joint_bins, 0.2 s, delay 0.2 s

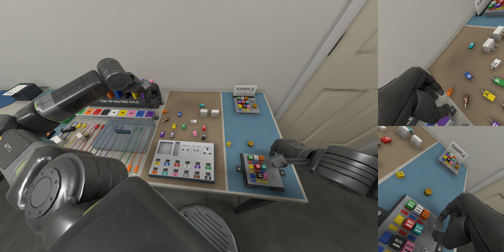R joints 93 40 -97 125 50 -65 64, 432 -54 47, 0 0 -100, 86 50 0, 8, tips 15 29 125, 16 62 126, 7 44 66, -10 41 59, -21 40 54. L joints 119 108 -102 128 70 -70 34, 359 463 123, 0 0 -100, -98 -20 0, 10, tips 15 -29 124, 15 -65 125, 7 -43 74, -10 -40 66, -21 -39 60. Torso joints 219. Base. Head 37 46. Camera 111 51 500, 47 42 -78, 60 -80 -7

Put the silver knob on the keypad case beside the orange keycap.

127 128 128 128 127 128 128 0 128 128 128 128 128 128 128 128 128 128 128 128 128 128 128 128 128 128 128 128 128 128 26 128 128 128 128 128 128 128 128 128 128 128 128 128 128 128 128 128 128 128 128 128
